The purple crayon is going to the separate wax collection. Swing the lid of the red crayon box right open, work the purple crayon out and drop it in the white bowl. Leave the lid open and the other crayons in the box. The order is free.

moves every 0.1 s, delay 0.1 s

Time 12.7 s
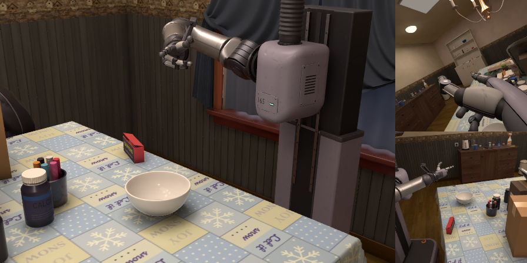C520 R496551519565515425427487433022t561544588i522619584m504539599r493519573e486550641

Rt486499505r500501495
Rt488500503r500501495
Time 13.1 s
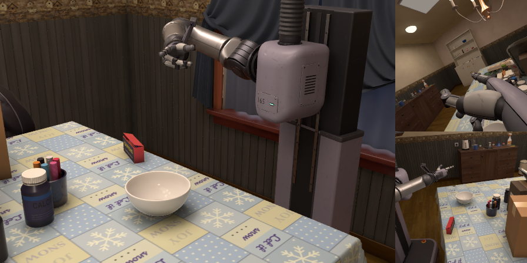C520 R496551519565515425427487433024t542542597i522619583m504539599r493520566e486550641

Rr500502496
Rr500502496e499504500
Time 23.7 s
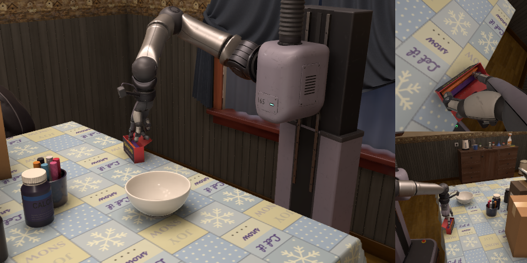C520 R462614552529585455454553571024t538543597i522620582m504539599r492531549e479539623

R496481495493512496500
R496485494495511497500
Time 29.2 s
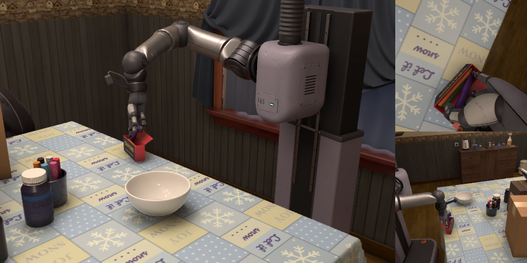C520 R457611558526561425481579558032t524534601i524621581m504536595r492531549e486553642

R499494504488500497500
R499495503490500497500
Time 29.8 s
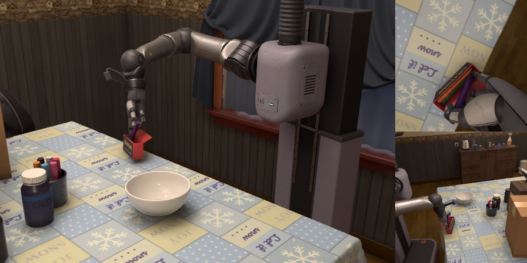C520 R456608560528550418484587547032t524533601i524621581m504536595r492531549e489559648

R501495497504500502500
R501495497504500502500
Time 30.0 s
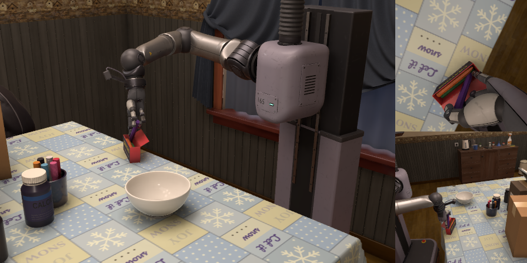C520 R457608559528552419484586549032t524533601i524621581m504535595r492531549e489558647

R501495497504500501500t492503499
R501494498503500501500
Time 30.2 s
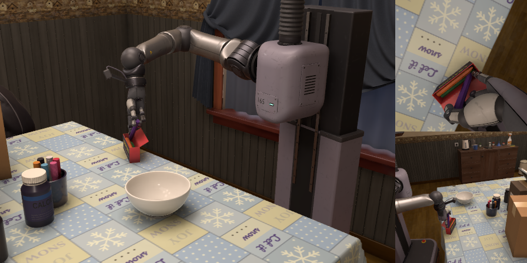C520 R457607559527554420483584551033t524533601i524621581m504535595r492531549e488557646

R501492498
R501490499
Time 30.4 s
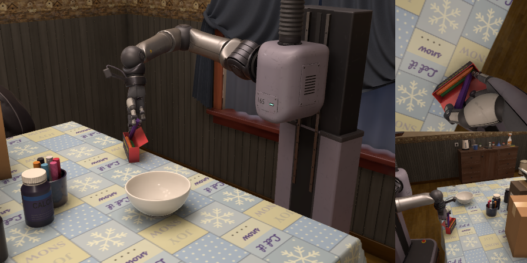C520 R457606559527555421483583552032t524533601i524621581m504535595r492531549e488556646

R501488499
R501487500
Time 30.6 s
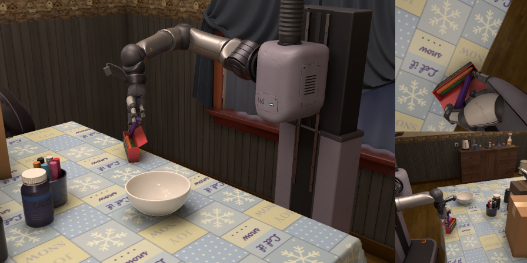C520 R457605559527555421482583553032t523533601i524621581m504535595r492531549e488555645

R501490499
hold
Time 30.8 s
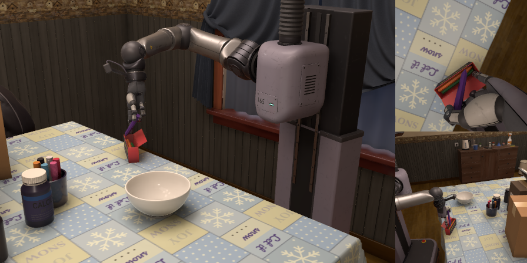C520 R457602559527555421482583553034t523532602i523621581m504535595r492531549e488555645

Rt494506498
hold
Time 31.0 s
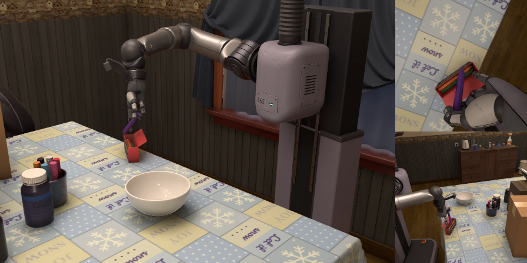C520 R457602559527555421482583553035t523531602i523621581m504536595r492531549e488555645

hold
R503490494501499501500m500497498
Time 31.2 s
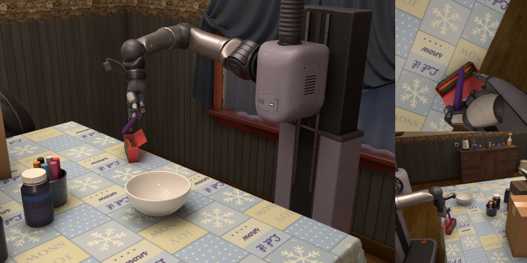C520 R457602559527555421482583553035t523531601i523621581m504536595r492531549e488555645

R505480487502499502500
R509470476503498504500
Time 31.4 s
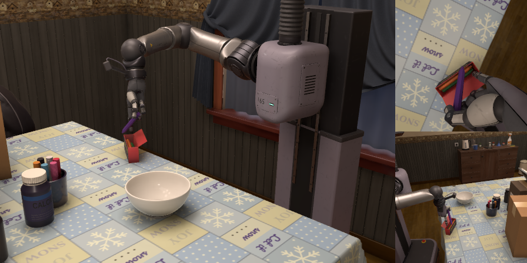C520 R457600558527556422482583553034t523532601i523621581m504536595r492531549e488554645

R513466467504497506500
R517475457506495509500
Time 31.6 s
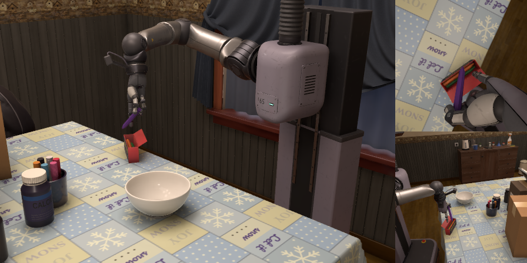C520 R458595554526558423479581554034t523532601i523621581m504537595r492531549e487551643

R519486449508494511500
R521497443510493513500
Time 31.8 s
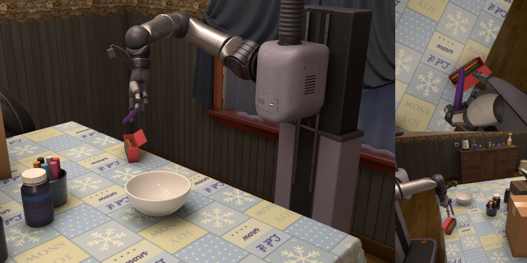C520 R461591547525562426474578556034t523532601i523621581m504537595r492531549e485544638

R523503438510492514500
R525506435510492514500
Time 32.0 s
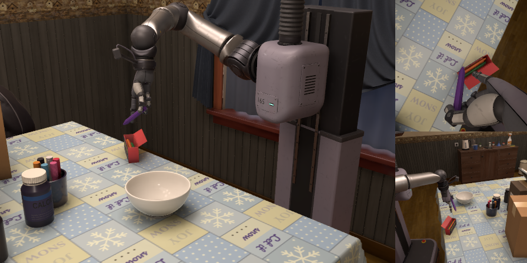C520 R464591538523568431466572560034t523532601i523621581m504537595r492531549e483536629

R526508434509492514500
R526508434509492514500
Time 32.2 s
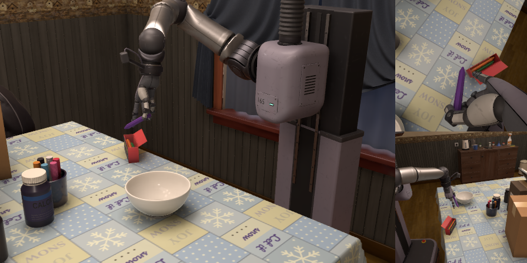C520 R468592527521574436457566562034t523532601i523621581m504537595r492531549e482530616

R526510435509493513500
R526511436508493512500
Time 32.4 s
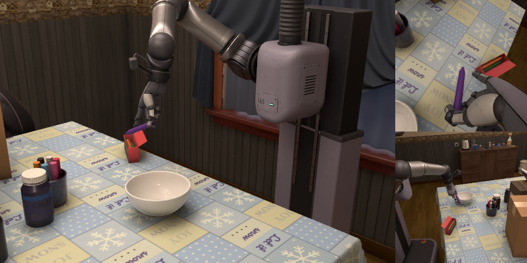C520 R472594517517579441449559563034t523532601i523621581m504537595r492531549e482525603

R526512437508494512500
R525514439508494511500
